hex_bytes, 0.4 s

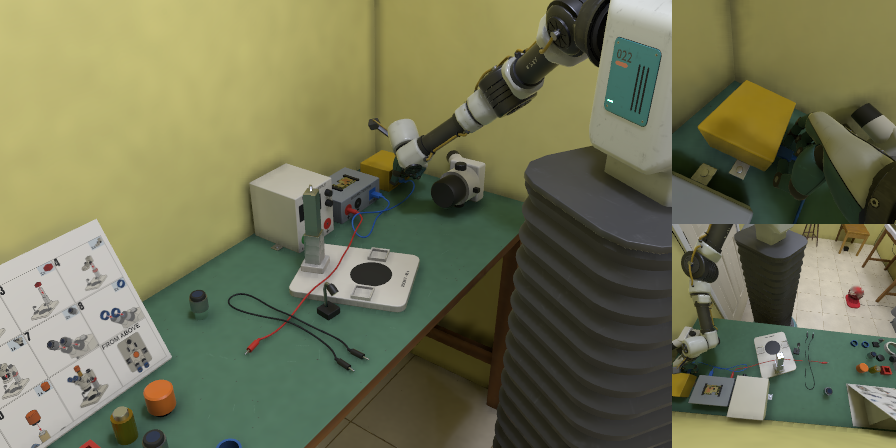R 145 825 1615, -28 95 14, 61 6 79, 11, tips 15 29 107, 18 65 109, 6 46 61, -10 44 55, -23 43 50. Base. Camera 1570, -2 51 86, 100 4 0

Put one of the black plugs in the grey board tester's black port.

8128077DB800800800E2681A8048028017F17FB8007ED87F8027DC84280B7DE85D800800800
